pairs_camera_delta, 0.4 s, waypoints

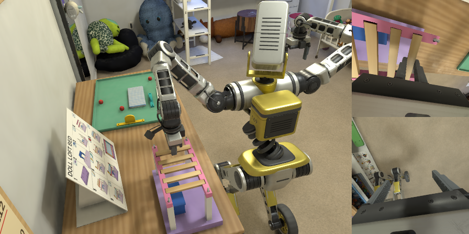R 642 -314 1498, 8 80 60, 97 -20 15, 110. L -11 123 1051, 4 70 71, -26 -68 68, 19. Base. Camera 913, -8 -80 -60

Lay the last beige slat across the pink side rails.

R: position x=+0 y=+0 z=+0 | L: position x=+0 y=+3 z=+5 rotation rx=-8.4 ry=+1.9 rz=-1.3 grip=-19 | base forward=+0 left=+0 turn_left=+0.0
